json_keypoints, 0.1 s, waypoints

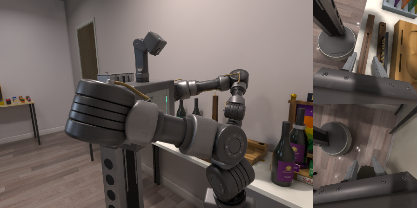R 506 -293 120, -4 34 -94, 99 10 0, 40. L 318 255 72, -54 19 -82, 32 95 0, 47. Base. Camera 575 -747 542, -51 84 -19, 86 51 -4
{"right": {"points": [510.3, -333.2, 233.3, 476.0, -295.6, 120.4, 536.1, -289.4, 120.4]}, "left": {"points": [382.7, 232.4, 170.7, 328.8, 286.4, 72.2, 307.3, 222.9, 72.0]}, "base": [0.0, 0.0, 0.000]}

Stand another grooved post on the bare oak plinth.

{"right": {"points": [509.3, -334.6, 232.5, 475.4, -295.8, 120.1, 535.5, -289.8, 120.2]}, "left": {"points": [384.1, 231.8, 137.5, 330.2, 285.8, 38.9, 308.6, 222.4, 38.8]}, "base": [0.3, 0.0, 0.001]}
